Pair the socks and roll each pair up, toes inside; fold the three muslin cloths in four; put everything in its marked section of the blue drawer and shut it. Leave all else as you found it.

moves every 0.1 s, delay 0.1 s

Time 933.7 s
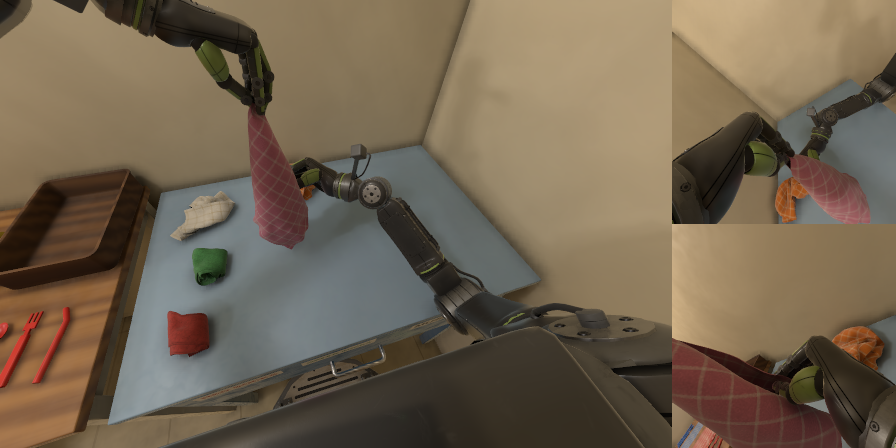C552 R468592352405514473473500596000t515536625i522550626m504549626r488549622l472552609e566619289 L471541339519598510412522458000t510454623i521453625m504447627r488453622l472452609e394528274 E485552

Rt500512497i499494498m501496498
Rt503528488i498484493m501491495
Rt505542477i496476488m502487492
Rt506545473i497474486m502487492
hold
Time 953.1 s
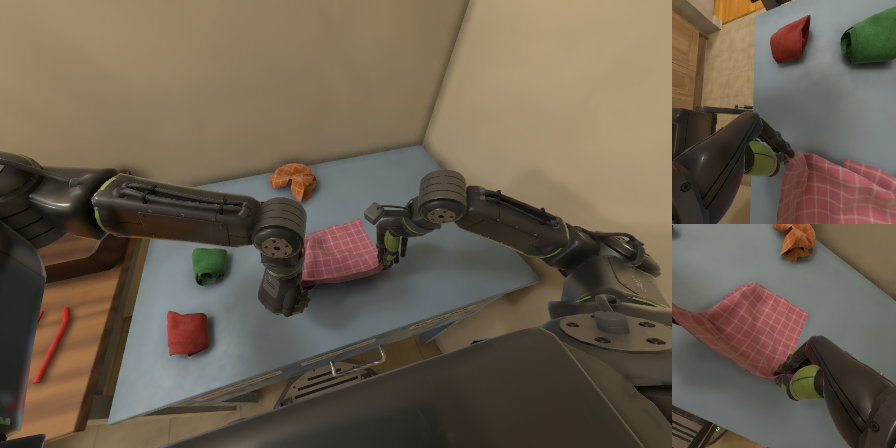C552 R530617315498591460473538588000t515546622i522553626m503547625r488547622l472549609e609584294 L479616299530588537556452568000t508454622i521453624m504445628r488454622l472452609e411546290 E485552

R497475514504496501500 L499475508500503500500
R496470516505495502500 L500471508500503500500
R496467517506494503500 L501467508500503500500
R497466517506493503500 L502466507500504500500
R499465516506493502500 L503466506500505500500
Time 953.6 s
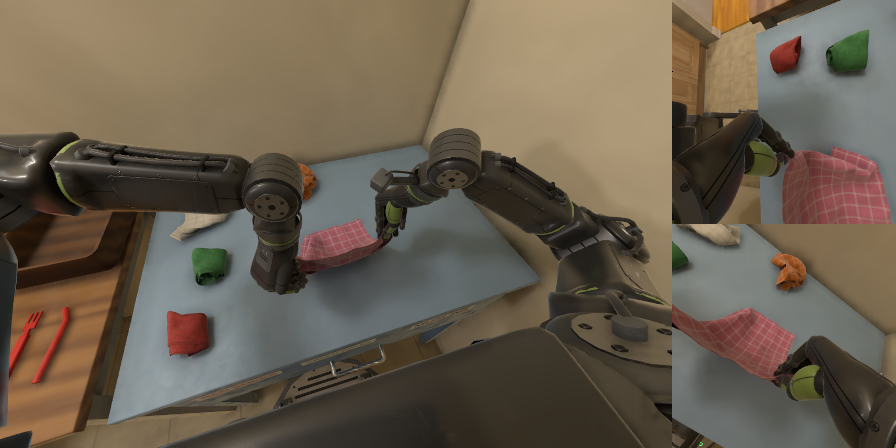C552 R528602324498595468463529588000t515546622i522553626m503547625r488547622l472549609e606581300 L480601303532588535560453564000t508454622i521453624m504445628r488454622l472452609e411537289 E485552

R500465515507492503500 L505465504500505500500
R501464514507492504500 L507464502500505500500e508479498
R503464510507493504500 L509464499500506500500
R505464507507493503500 L510465497500507500500
R505467503506494503500 L509467495501506500500
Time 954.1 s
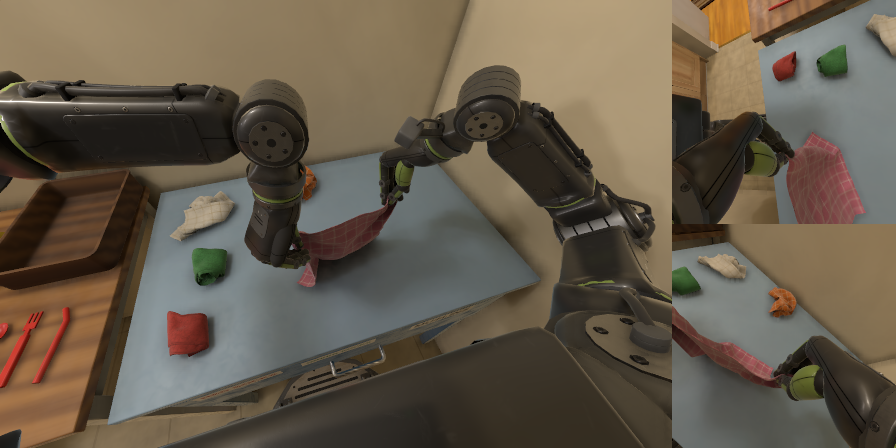C552 R529583332495598479450515585000t515547622i522553626m503547625r488547622l472549609e605574304 L484582305536588531567453558000t508454622i521453624m504445628r488454622l472452609e414527288 E485552

R504470500505496503500 L507471494501506500500
R504475498504497502500 L506475494500506500500
R503481496503498502500 L504480495500505500500e505488497
R502487496 L502487496500504500500
R501491496501500501500 L501492496
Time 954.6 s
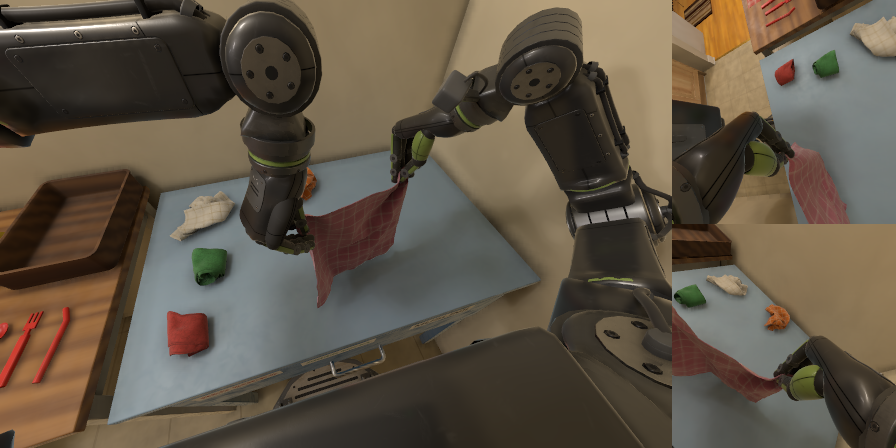C552 R531570332492599487444506582000t515546622i522553626m503547625r488547622l472549609e606569305 L487569302538588527572453550000t508454622i521454624m504445628r488454622l472452609e417520287 E485552

R500495497 L500495497500501500500
hold
hold
hold
hold
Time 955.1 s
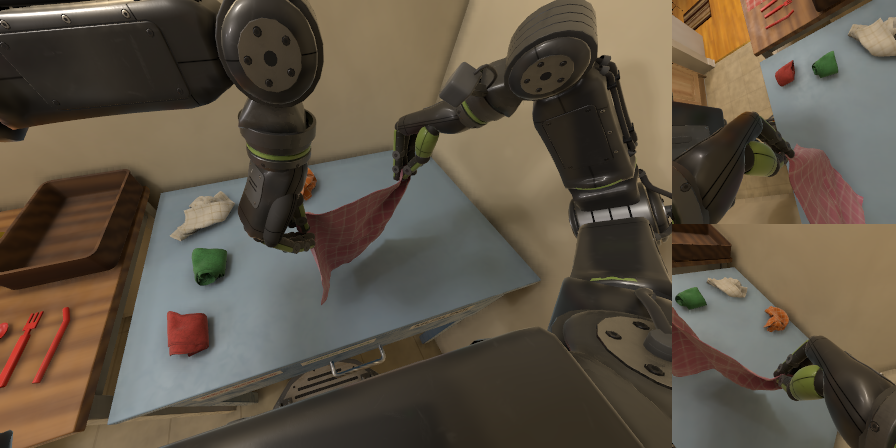C552 R532568332491599487444506583000t515546622i522553626m503547625r488547622l472549609e606568305 L488568302539588527573453549000t508454622i521454624m504445628r488454622l472452609e418519286 E485552

hold
hold
hold
hold
hold
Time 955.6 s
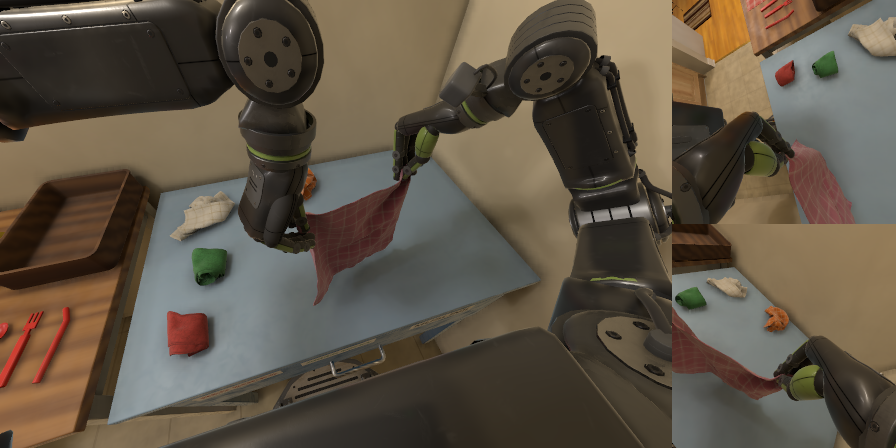C552 R532568332491599487444506583000t515546622i522553626m503547625r488547622l472549609e606568305 L488568302539588527573453549000t508454622i521454624m504445628r488454622l472452609e418519286 E485552

hold
hold
hold
hold
hold
